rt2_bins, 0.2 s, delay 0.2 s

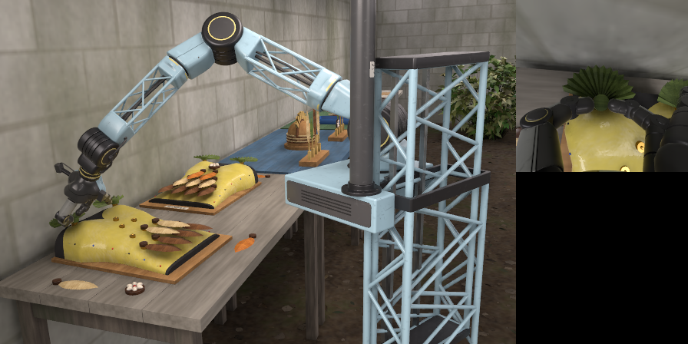R 681 625 918, 55 17 -82, 50 -85 17, 21, tips 0 -24 157, 30 126 156, 0 20 160, -30 125 156. Base. Camera -791 1042 1399, 77 -58 -25, -61 -79 -4

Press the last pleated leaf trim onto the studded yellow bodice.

0 128 128 134 128 128 128 246 128 128 128 128 128 128 128 128 128 128 128 128 128 128 128
